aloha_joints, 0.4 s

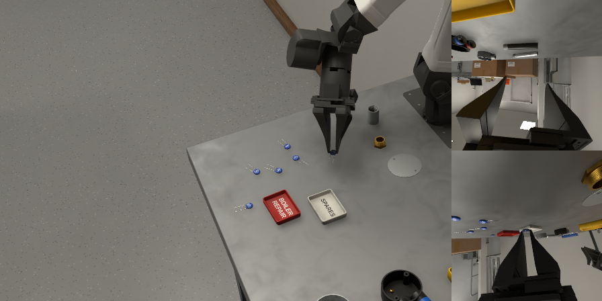R joints -13 -15 141 34 46 -63, 315 -266 43, 39 62 -68, -85 53 0, 13. L joints -18 -54 146 35 64 -28, 285 315 137, 82 -19 -55, 32 94 14, 75. Camera 685 635 960, -13 -73 -67, -94 30 -14
[-0.320, -0.937, 2.547, 0.614, 1.116, -0.494, 1.00, -0.222, -0.254, 2.468, 0.587, 0.810, -1.095, 0.17]

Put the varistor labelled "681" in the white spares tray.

[-0.320, -0.937, 2.547, 0.614, 1.116, -0.494, 1.00, 0.237, -0.369, 2.610, 0.107, 1.337, -0.232, 0.14]
